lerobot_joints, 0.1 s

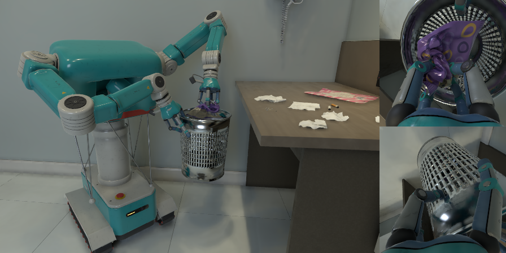R joints 87 13 -65 105 53 -79 33, 393 150 583, 17 46 -87, 29 82 50, 0, tips 0 -8 121, 76 0 121, 0 3 121, -80 0 120. L joints -10 133 23 134 -74 32 -85, 426 262 652, 28 -30 -91, -79 -61 -4, 0, tips 0 12 121, 11 0 120, 0 1 114, -11 0 121. Torso joints 103. Camera 1132 -400 898, -74 59 -31, 62 78 0
{"right_j1.pos": 87.3, "right_j2.pos": 12.8, "right_j3.pos": -65.3, "right_j4.pos": 104.8, "right_j5.pos": 53.3, "right_j6.pos": -79.0, "right_j7.pos": 33.4, "right_grip.pos": 0, "right_thumb_x.pos": 0.0, "right_thumb_y.pos": -7.8, "right_thumb_z.pos": 121.0, "right_index_x.pos": 76.1, "right_index_y.pos": 0.0, "right_index_z.pos": 121.4, "right_middle_x.pos": 0.0, "right_middle_y.pos": 2.9, "right_middle_z.pos": 121.4, "right_ring_x.pos": -80.3, "right_ring_y.pos": 0.0, "right_ring_z.pos": 120.4, "left_j1.pos": -10.3, "left_j2.pos": 132.8, "left_j3.pos": 22.7, "left_j4.pos": 134.2, "left_j5.pos": -73.8, "left_j6.pos": 31.8, "left_j7.pos": -84.7, "left_grip.pos": 0, "left_thumb_x.pos": 0.0, "left_thumb_y.pos": 11.6, "left_thumb_z.pos": 121.1, "left_index_x.pos": 10.7, "left_index_y.pos": 0.0, "left_index_z.pos": 120.4, "left_middle_x.pos": 0.0, "left_middle_y.pos": 1.4, "left_middle_z.pos": 114.1, "left_ring_x.pos": -10.7, "left_ring_y.pos": 0.0, "left_ring_z.pos": 120.7, "t1.pos": 103.3}

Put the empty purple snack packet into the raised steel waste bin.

{"right_j1.pos": 86.7, "right_j2.pos": 13.1, "right_j3.pos": -65.4, "right_j4.pos": 105.3, "right_j5.pos": 52.6, "right_j6.pos": -78.3, "right_j7.pos": 33.5, "right_grip.pos": 0, "right_thumb_x.pos": 0.0, "right_thumb_y.pos": 15.3, "right_thumb_z.pos": 103.7, "right_index_x.pos": 76.2, "right_index_y.pos": 0.0, "right_index_z.pos": 121.4, "right_middle_x.pos": 0.0, "right_middle_y.pos": -30.1, "right_middle_z.pos": 86.4, "right_ring_x.pos": -84.2, "right_ring_y.pos": 0.0, "right_ring_z.pos": 117.7, "left_j1.pos": -22.4, "left_j2.pos": 136.0, "left_j3.pos": 27.0, "left_j4.pos": 132.7, "left_j5.pos": -83.2, "left_j6.pos": 26.8, "left_j7.pos": -79.7, "left_grip.pos": 0, "left_thumb_x.pos": 0.0, "left_thumb_y.pos": -11.6, "left_thumb_z.pos": 103.6, "left_index_x.pos": -20.9, "left_index_y.pos": 0.0, "left_index_z.pos": 93.3, "left_middle_x.pos": 0.0, "left_middle_y.pos": 23.5, "left_middle_z.pos": 95.8, "left_ring_x.pos": 19.7, "left_ring_y.pos": 0.0, "left_ring_z.pos": 94.0, "t1.pos": 105.3}
